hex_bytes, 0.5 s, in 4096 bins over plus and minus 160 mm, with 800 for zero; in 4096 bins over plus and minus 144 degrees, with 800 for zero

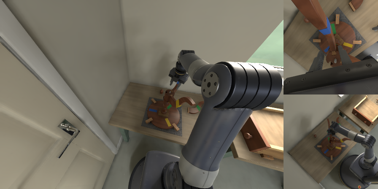R 234 454 501, 2 99 13, 74 8 -67, 42. Base. Camera 785, 0 74 67, 100 0 0

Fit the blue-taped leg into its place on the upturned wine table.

8277FD8D07C78288189D9800800800
